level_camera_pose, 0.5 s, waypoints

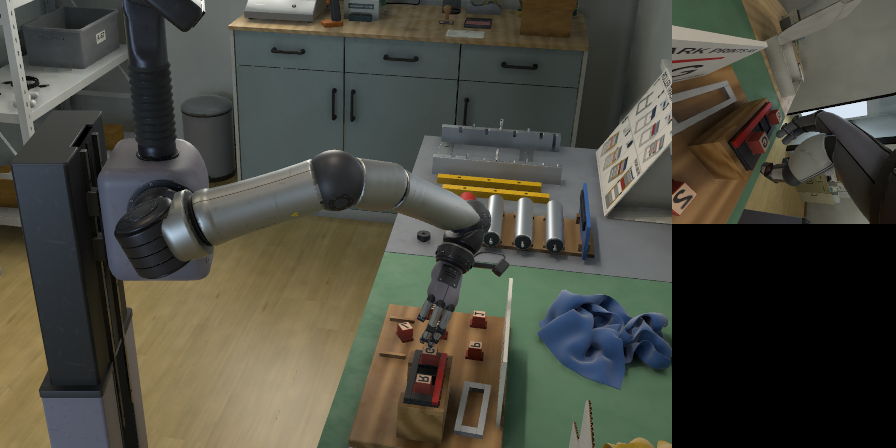R 157 810 1181, -38 92 -8, -17 -16 -97, 38, tips 13 14 104, 20 65 106, 5 65 105, -8 34 55. Base. Camera 951, 0 46 89, 100 0 0
R539702545462592492483484403038t500500500i500500500m500500500r500500500 B500500500

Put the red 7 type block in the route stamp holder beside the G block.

R533717583498600499531499405039t500499500r500500501
